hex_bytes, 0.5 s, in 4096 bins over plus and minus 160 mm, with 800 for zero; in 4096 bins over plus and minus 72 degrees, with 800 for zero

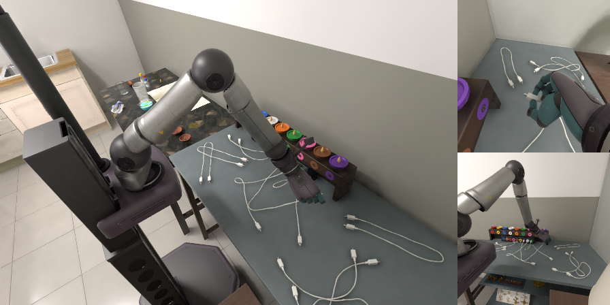R 219 709 540, 44 89 13, 27 0 -96, 1, tips 17 35 106, 19 58 108, 7 44 64, -10 41 57, -22 41 52. Base. Camera 801, -9 65 75, 99 13 0

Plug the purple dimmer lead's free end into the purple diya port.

9BD6B68E188C8056EEFFF8008008008008008008008008008058167F77F88167EC800800800
